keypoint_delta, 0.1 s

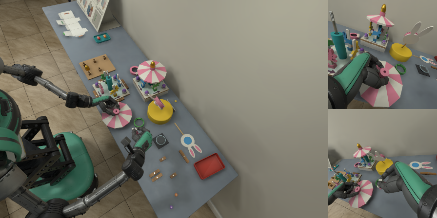R -28 763 318, -44 60 66, 84 1 55, 0, tips 15 40 124, 16 56 125, 6 45 62, -10 42 56, -22 42 51. L -151 884 474, 69 62 -38, -49 0 -87, 16, tips 15 -25 124, 15 -68 125, 6 -43 74, -10 -40 66, -21 -39 59. Base. Camera 950, 11 86 49, 99 -13 0

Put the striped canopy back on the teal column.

R500500500t501512496i502490496m500500500r500500500l500500500 L500501499507499514492499487t501484496i502517495m500500497r500500497l500500498 B500500500
